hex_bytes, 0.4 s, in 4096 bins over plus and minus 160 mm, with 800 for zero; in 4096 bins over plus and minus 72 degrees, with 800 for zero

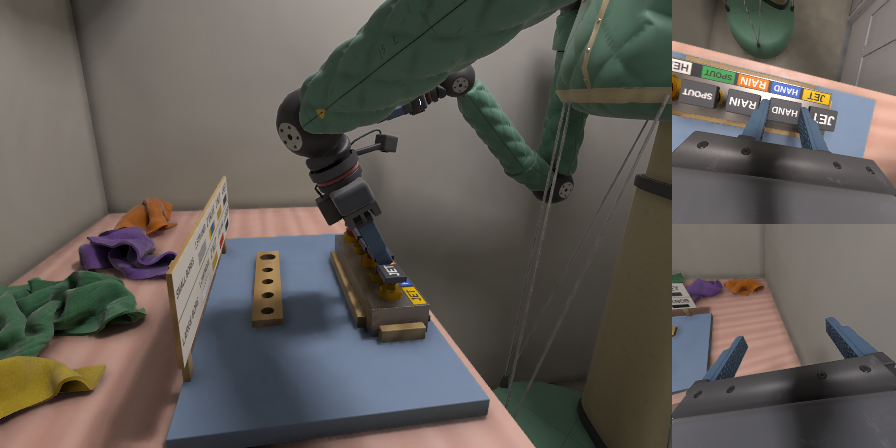R 115 23 1062, -91 37 18, 5 -34 94, 110. L 65 211 520, 47 88 8, 17 0 -99, 40. Camera 322, 0 31 95, 100 -1 0

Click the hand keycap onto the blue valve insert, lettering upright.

8028027EF8008008000007C280E8F4800800800B11
